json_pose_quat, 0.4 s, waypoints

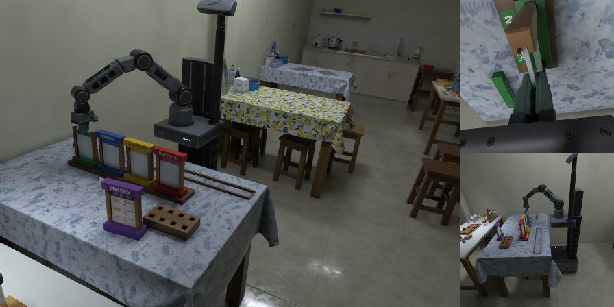R 545 -248 197, 0 -2 -100, 100 1 0, 3. Base. Camera 1617 1017 839, -83 -36 -42, -43 90 8
{"arm": {"position": [0.545, -0.248, 0.197], "rotation": [0.008, 0.703, 0.711, -0.008], "gripper": 0.003}, "base": [0.000, 0.000, 0.000]}

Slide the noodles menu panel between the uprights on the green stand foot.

{"arm": {"position": [0.545, -0.247, 0.188], "gripper": 0.000}}
